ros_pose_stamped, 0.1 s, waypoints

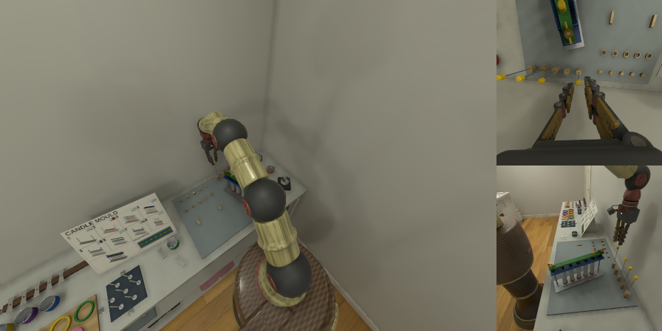R 772 -119 244, -1 0 -100, -13 99 0, 23. Base. Camera 46 144 1057, 52 -39 -76, -60 -80 0
pose: {position: {x: 0.7722, y: -0.1185, z: 0.2439}, orientation: {x: 0.063, y: -0.998, z: 0.001, w: 0.005}}
gripper: {position: 0.0235}
base: {forward: 0.0000, left: 0.0000, turn_left: 0.000}

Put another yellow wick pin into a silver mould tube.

pose: {position: {x: 0.7754, y: -0.1178, z: 0.2361}, orientation: {x: 0.063, y: -0.998, z: 0.001, w: 0.001}}
base: {forward: -0.0001, left: -0.0004, turn_left: 0.000}
